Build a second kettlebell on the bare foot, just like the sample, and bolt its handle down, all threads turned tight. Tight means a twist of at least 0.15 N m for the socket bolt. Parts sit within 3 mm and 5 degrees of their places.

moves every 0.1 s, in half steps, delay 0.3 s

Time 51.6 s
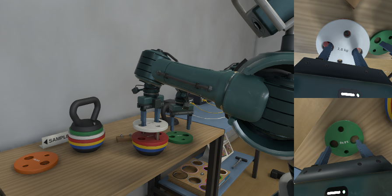C511 R543589507500600500405500469080e615518522 L505574471500600500575500566063e505508396

Le501496503
hold
hold
L500504500
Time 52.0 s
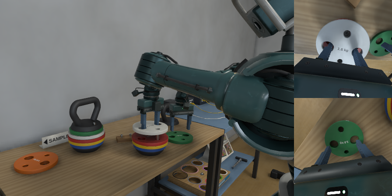C511 R543589507500600500405500469080e615518522 L505577471500600500575500566063e505509396

L502520501
L502524501
L502516501
L502508501
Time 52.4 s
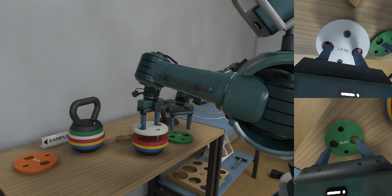C511 R543589507500600500405500469080e615518522 L505578471500600500575500566063e505509397

L502506501
L500500500
hold
hold
